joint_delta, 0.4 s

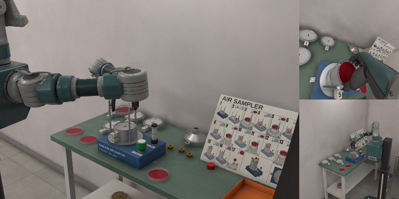R joints 102 66 -102 132 -123 92 -80, 464 -232 209, 0 2 -100, 83 -56 -1, 79, tips 15 0 125, 20 93 126, 4 95 125, -12 92 122, -28 91 109. Torso joints 656. Base. Camera -645 -1106 772, 78 52 -35, 55 -83 -1

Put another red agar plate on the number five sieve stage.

R417493459493398452548485t500517500i499494500m500491500r500497500l500500500 B500500500
